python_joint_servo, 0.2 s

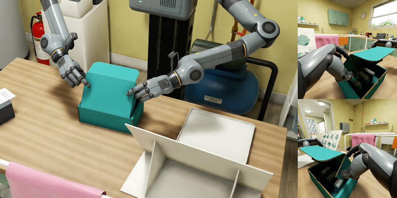R joints 65 76 -96 108 49 18 71, 582 -113 145, -3 74 -67, 88 34 33, 26, tips 17 17 124, 26 76 125, 6 44 74, -13 40 66. L joints 27 66 -50 117 48 -9 59, 568 82 144, 7 -74 -67, -92 21 -34, 27, tips 17 -17 123, 26 -76 125, 6 -44 75, -13 -40 67. Torso joints 653. Base. Camera 1551 480 1001, -73 -26 -64, -36 93 3
right.servo_j([1.134, 1.331, -1.678, 1.884, 0.855, 0.307, 1.247])
right.gripper.move(0.026)
right.move_thumb(0.017, 0.017, 0.124)
right.move_index(0.026, 0.076, 0.125)
right.move_middle(0.006, 0.044, 0.074)
right.move_ring(-0.013, 0.040, 0.066)
left.servo_j([0.467, 1.154, -0.881, 2.038, 0.839, -0.158, 1.025])
left.gripper.move(0.027)
left.move_thumb(0.017, -0.017, 0.123)
left.move_index(0.026, -0.076, 0.125)
left.move_middle(0.006, -0.044, 0.075)
left.move_ring(-0.013, -0.040, 0.067)
torso.move(0.653)
base.move(0.000, 0.000, 0.000)

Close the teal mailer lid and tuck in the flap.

right.servo_j([1.123, 1.330, -1.668, 1.886, 0.862, 0.308, 1.236])
right.gripper.move(0.025)
right.move_thumb(0.018, 0.017, 0.124)
right.move_index(0.026, 0.073, 0.125)
right.move_ring(-0.013, 0.041, 0.066)
left.servo_j([0.463, 1.153, -0.882, 2.036, 0.839, -0.154, 1.022])
left.gripper.move(0.025)
left.move_thumb(0.017, -0.018, 0.124)
left.move_index(0.026, -0.074, 0.124)
left.move_middle(0.006, -0.044, 0.074)
left.move_ring(-0.013, -0.040, 0.066)
